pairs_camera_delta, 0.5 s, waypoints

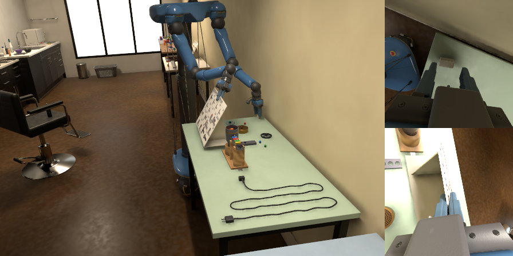R 177 -192 1965, -36 92 -14, -88 -39 -27, 7. L 515 -111 2305, 18 88 43, 33 36 -87, 48. Base. Camera 886, -5 -92 -40

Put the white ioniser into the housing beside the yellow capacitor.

R: position x=-33 y=+1 z=+1 rotation rx=-0.4 ry=-8.2 rz=-2.9 grip=-7 | L: position x=+0 y=+0 z=+0 | base forward=+0 left=+0 turn_left=+0.0
